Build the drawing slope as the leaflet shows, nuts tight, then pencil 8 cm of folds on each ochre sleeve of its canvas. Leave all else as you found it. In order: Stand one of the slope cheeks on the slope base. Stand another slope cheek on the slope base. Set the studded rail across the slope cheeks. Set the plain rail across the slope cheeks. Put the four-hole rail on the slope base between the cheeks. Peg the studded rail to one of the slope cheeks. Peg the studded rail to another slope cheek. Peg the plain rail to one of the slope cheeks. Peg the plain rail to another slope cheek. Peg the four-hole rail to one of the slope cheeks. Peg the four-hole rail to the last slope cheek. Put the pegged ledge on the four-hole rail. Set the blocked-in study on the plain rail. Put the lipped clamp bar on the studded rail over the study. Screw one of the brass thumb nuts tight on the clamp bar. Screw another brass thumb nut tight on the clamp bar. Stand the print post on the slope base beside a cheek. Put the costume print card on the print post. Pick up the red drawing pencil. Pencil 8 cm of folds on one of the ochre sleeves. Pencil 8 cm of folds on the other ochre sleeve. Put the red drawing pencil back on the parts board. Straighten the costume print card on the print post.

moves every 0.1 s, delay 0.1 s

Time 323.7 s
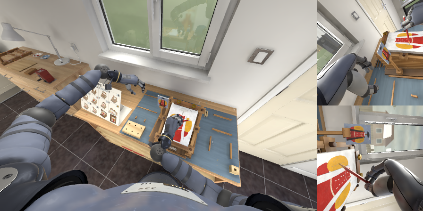C552 R526629326580542543481449584002t515538624i524556625m505556625r490543556l478542551e558629238 L463614371526596506406526479040t515481625i524426626m506425625r490460566l479461559e387579299 E506552

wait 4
R499499500
hold
R500500500
hold
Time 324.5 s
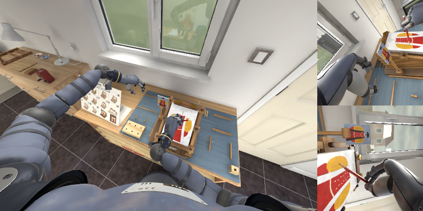C552 R526629326580542543481449584002t515538624i524556625m505556625r490543556l478542551e558629238 L463614371526596506406526479040t515481625i524426626m506425625r490460566l479461559e387579299 E506552

R510497499498502503500e506500500
R527492498496504508500e514499496
R542491497494506513500e520498491
R549494495493507515500e524497487
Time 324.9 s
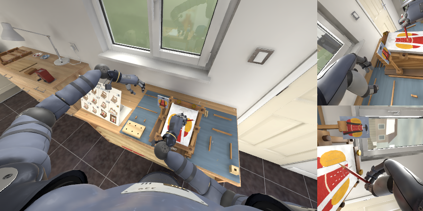C552 R537627325577553536492452588002t515538624i524556625m505556625r490543556l478542551e563629236 L463614371526596506406527479040t515481625i524426626m506425625r490460566l479461559e387579299 E506552

R552498494494506515500e527496485
R552502492495506514500e529494482
R551506489496506514500e530492480
R549510487496506514500e532489476
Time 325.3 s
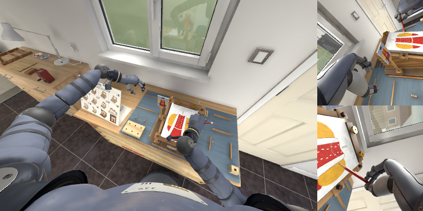C552 R559628320565572525510460591002t515538624i524556625m505556625r490543556l478542551e576626228 L463614371526596506406527479040t515481625i524426626m506425625r490460566l479461559e387579299 E506552

R546516484497506513500e531485472
R542522480498505512500e530482467
R537527477498504512500e529480463
R533531475499504511500e525477463
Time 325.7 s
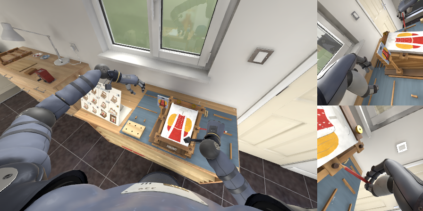C552 R577638312551584517524467591002t515538624i524556625m505556625r490543556l478542551e589618213 L463614371526596506406526479040t515481625i524426626m506425625r490460566l479461559e387579299 E506552

R531534475500504510500
R529536476501503509500
R529536478501502508500
R531537480502501508500
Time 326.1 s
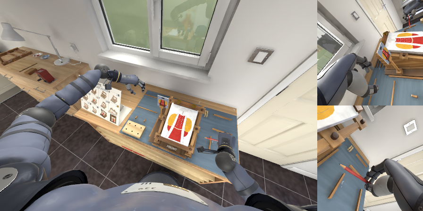C552 R590654301539591516532470590002t515538624i524556625m505556625r490543556l478542551e597607199 L463614371526596506406527479040t515481625i524426626m506425625r490460566l479461559e387579299 E506552

R532537482503501507500
R533537483503500505500e506484485
R530536487504499504500e502491489
R524534491504499503500e494500493
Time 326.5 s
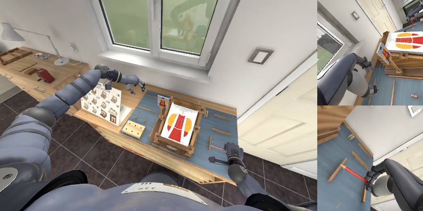C552 R603671294531593521535469588002t515538624i524556625m505556625r490543556l478542551e600601191 L463614371526596506406526479040t515481625i524426626m506425625r490460566l479461559e387579299 E506552

R515525494503499501500
R506511497
hold
R500499500500500500500
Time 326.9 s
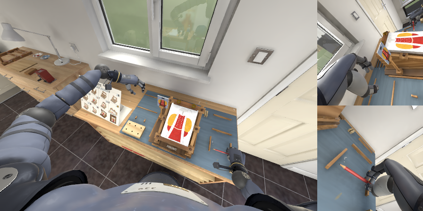C552 R607678293530593523534467588002t515538624i524556625m505556625r490543556l478542551e597602190 L463614371526596506406526479040t515481625i524426626m506425625r490460566l479461559e387579299 E506552

hold
R500504501
R499511501500499501500
R499513501
R499510500
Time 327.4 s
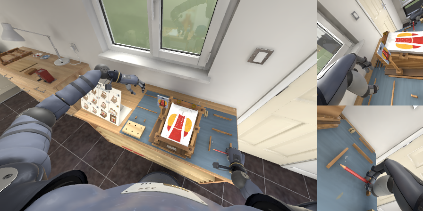C552 R607681293529593524534467588002t515538624i524556625m505556625r490543556l478542551e596604191 L463614371526596506406526479040t515481625i524426626m506425625r490460566l479461559e387579299 E506552

R499506500
hold
R500500500
hold
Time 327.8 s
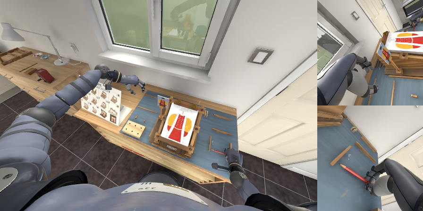C552 R607683293529593524534467588002t515538624i524556625m505556625r490543556l478542551e595605191 L463614371526596506406526479040t515481625i524426626m506425625r490460566l479461559e387579299 E506552

hold
Rt501506498i499497499m500497499
R500499500t500501500i500500501m500499500
Rt500498500i500502500m500502500
R500499500t500497500i500503500m500503500
R500498500t500496499i500504499m500504499
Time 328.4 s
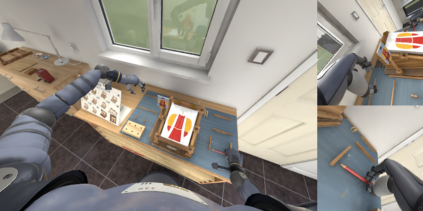C552 R607682293529593524534467588007t514536625i524558625m505558626r490543556l478542551e595605191 L463614371526596506406526479040t515481625i524426626m506425625r490460566l479461559e387579299 E506552

R500495500t500492500i500508500m500508500r500499502l500499501
R500488500t500485500i500515500m500515500r500500504l501498505
R500481499t501481500i500518500m500518500r500499504l500499504
R500479499r500497504l501498504
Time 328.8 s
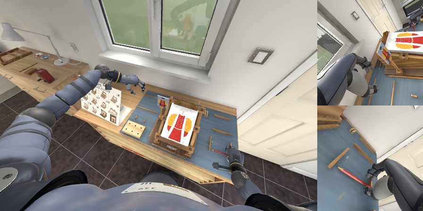C552 R607677293529593524534467588035t515522625i524572625m505572625r490542560l478540554e597602190 L463614371526596506406526479040t515481625i524426626m506425625r490460566l479461559e387579299 E506552

R500479499m501507500r500497504l500499504e515486498
R498471494r500499505l501499504
R496462488l500501503
R494458485r500500502l500500501
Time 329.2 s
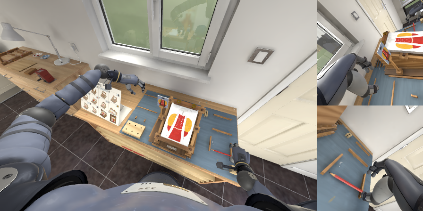C552 R606664290528593524534467588050t515514624i524579625m506579625r490540565l479539559e603593186 L463614371526596506406526479040t515481625i524426626m506425625r490460566l479461559e386579299 E506552

R494461486r500500501l500500501e513470488
R497476492
R499492498
hold
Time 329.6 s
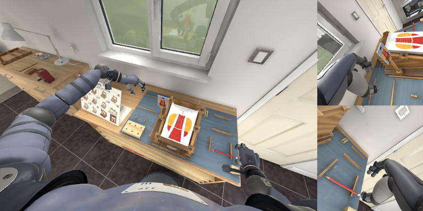C552 R604653287528593524534467588050t515514624i524579625m506579625r490540566l478539560e607584183 L463614371526596506406527479040t515481625i524426626m506425625r490460566l479461559e387579299 E506552

hold
L509497500498493502500t500495500i500505500m500503501
L518495501495486504500t500494500i500506500m500504501
L524495502495483505500t500494500i500506500m500505500
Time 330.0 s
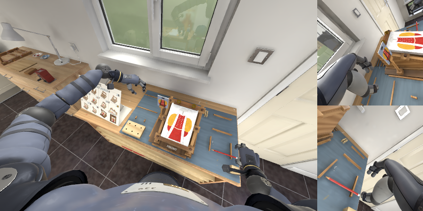C552 R604653287529593524534467588050t515514624i524579625m506579625r490540566l478539560e607585183 L466614371523597506407524471036t515479625i524428626m506427625r490460566l479461559e387578299 E506552

L526497502495483505500t500495500i500504500m500506500
L527498502495483505500t500496499m500503499
L527500502495483506500t501489497i499506498m500505498r500500498l500500498
R500500500 L527500500496483506500t500499500i500501500m500501500r500499500l501500500
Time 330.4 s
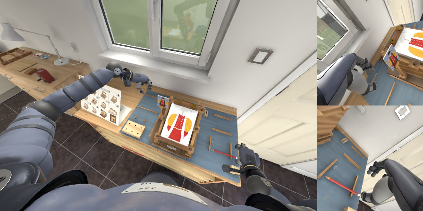C552 R604653287529593524534467588050t515514624i524579625m506579625r490540566l478539560e607585183 L478613372513599502418512444021t515471624i524434625m506433625r490460566l479461559e393575306 E506552

L528500498496483505500t500502501
L529500495497483505500t499505501r500500501l500500501
L529499492497483505500i500499500
L528498490497482505500e526496515
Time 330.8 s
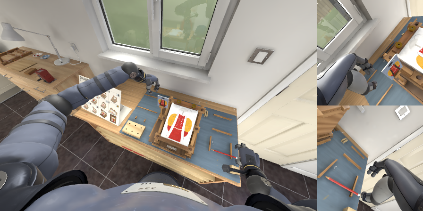C552 R604653287529593524534467588050t515514624i524579625m506579625r490540566l478539560e607585183 L490613370504600499434502425023t515472624i524434625m506433625r490460566l479461559e403575312 E506552

L527499489498482505500
L526501489498483504500
L524502489498484504500
L515501493500489502500
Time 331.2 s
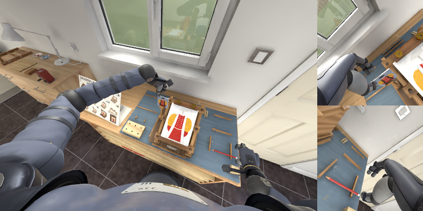C552 R604653287529593524534467588050t515514624i524579625m506579625r490540566l478539560e607585183 L501613365499600496456496410024t515473624i524434625m506433625r490460566l479461559e415575318 E506552

hold
hold
hold
hold
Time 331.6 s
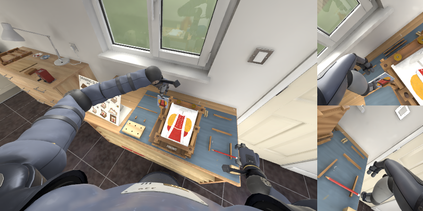C552 R604653287529593524534467588050t515514624i524579625m506579625r490540566l478539560e607585183 L503613364498600497459496409024t515473624i524434625m506433625r490460566l479461559e417575318 E506552

L501511500499499501500t500496500i500504500m500504500
L502522499499498501500i500505500m500505500
L501520499t500496500i500505500m500505500
L499511500501499500500t500496500i500505500m500505500
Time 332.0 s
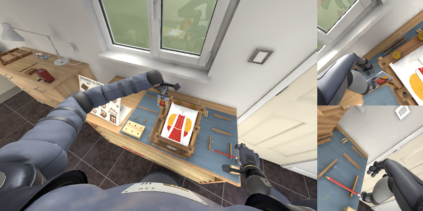C552 R604654287528593524534467588050t515514624i524579625m506579625r490540566l478539560e607585183 L503619364497600496461495408017t515469624i524438625m506437625r490460566l479461559e418577317 E506552

L499505499i500505500m500505500
Lt500496500i500505500m500505500
L500500500t500496500i500505500m500505500
Lt500496500i500505500m500505500
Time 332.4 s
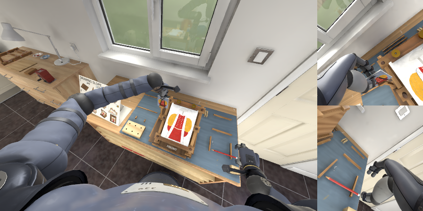C552 R604653287529593524534467588050t515514624i524579625m506579625r490540566l478539560e607585183 L503621364498600497461496408005t515465624i524444626m506444626r490460566l479461559e418579317 E506552

Lt500496500i500506500m500505500
Lt500496500m500504500
Lt500498499i499502499m500501499
Lt500494498i499502498m500502498r500500499l500500499
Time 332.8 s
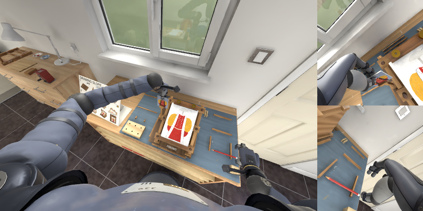C552 R604653287529593524534467588050t515514624i524579625m506579625r490540566l478539560e607585183 L503621364498600497461496408000t515463625i524448626m506447626r490460566l479461559e418579317 E506552

Lt501489496i498504498m500504497r500500497l501500497
L500499500t501489496i499505498m500505497
L499498500r500500497
L498499501i499506498m499505498r500500497l501500498
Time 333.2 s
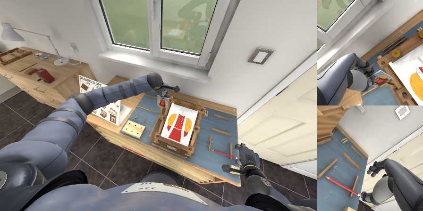C552 R604653287528593524534467588050t515514624i524579625m506579625r490540566l478539560e607585183 L503621364497600496461496408000t515461624i524448625m506447625r490460563l479461557e418579317 E506552

L497500501t501490497r500500497l500500498
L497500501r500500497l500500498
Lr500500497l500500498
hold
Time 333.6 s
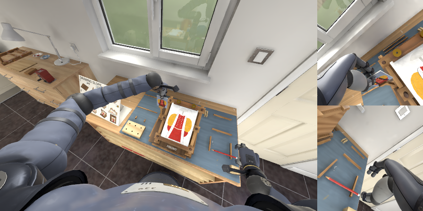C552 R604653287529593524534467588050t515514624i524579625m506579625r490540566l478539560e607585183 L502621365498600497461496408000t515462624i524448625m506448625r491460559l479461554e417579317 E506552

Lr500499497l500499498
hold
L499500500
Lr499499499l500499499
L498500500502500500500
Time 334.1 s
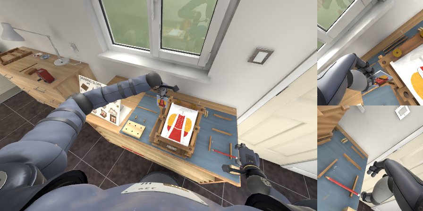C552 R604653287529593524534467588050t515514624i524579625m506579625r490540566l478539560e607585183 L501621365498600497461496408000t515462624i524448625m506448625r491459557l479460552e417579317 E506552

L498500499503499500500
L498500499r500498499l500499499
hold
hold
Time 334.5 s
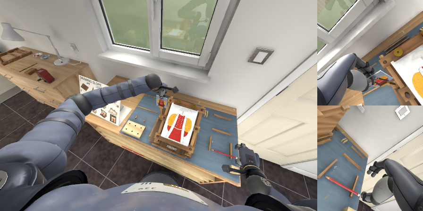C552 R604653287529593524534467588050t515514624i524579625m506579625r490540566l478539560e607585183 L501621365498600499462498407000t515462624i524448625m506448625r490458556l478458551e416579316 E506552

L500500500
hold
L500500499501500499500
L500500499501499499500
L500501499501499498500
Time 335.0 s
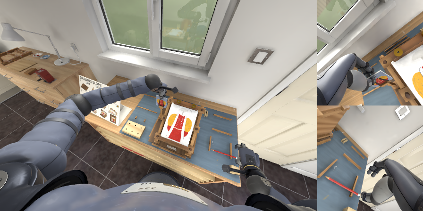C552 R604653287529593524534467588050t515514624i524579625m506579625r490540566l478539560e607585183 L501621364498600500463499407000t515462624i524448625m506448625r490457556l478458551e415579316 E506552

L501502499
L500502500500499500500
hold
hold
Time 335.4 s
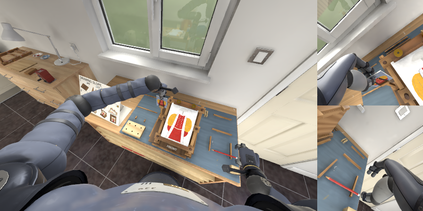C552 R604653287529593524534467588050t515514624i524579625m506579625r490540566l478539560e607585183 L501621364500600501464500407000t515462624i524448625m506448625r490457556l478458551e415580316 E506552

L500500499
L501499499
hold
L501500500
hold
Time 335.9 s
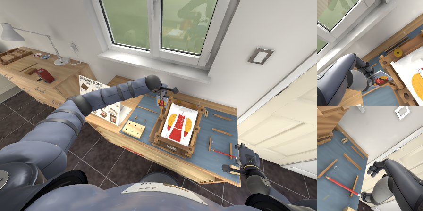C552 R604653287529593524534467588050t515514624i524579625m506579625r490540566l478539560e607585183 L501621364499600500464500407000t515462624i524448625m506448625r490457556l478458551e416580316 E506552

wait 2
Lt501495498i499503499m500502499
Lt499500500i500501500m500501500
Lt500502500i500498500m500498500
Lt500502500i500497500m500497500
Lt500503500i500495500m500496500
